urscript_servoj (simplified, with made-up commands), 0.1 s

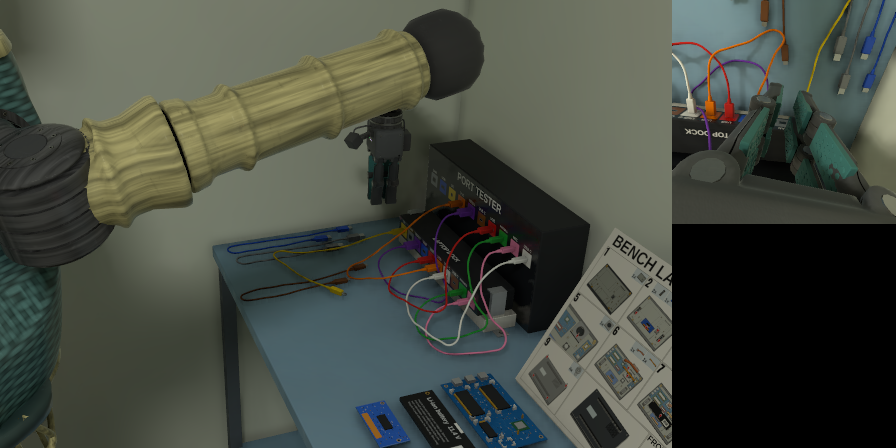R joints 105 33 56 81 108 67 -93, 876 -208 165, 0 1 -100, 73 69 1, 15. Torso joints 777. Base. Camera -471 -927 862, 76 47 -45, 53 -85 2
servoj([1.8310, 0.5703, 0.9785, 1.4128, 1.8848, 1.1648, -1.6174])
rq_move(221)
set_torso([0.777])
set_base([0.000, 0.000, 0.0000])

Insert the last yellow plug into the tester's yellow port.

servoj([1.8901, 0.6385, 0.9336, 1.5937, 1.8498, 1.1368, -1.3811])
set_base([0.000, 0.000, -0.0003])
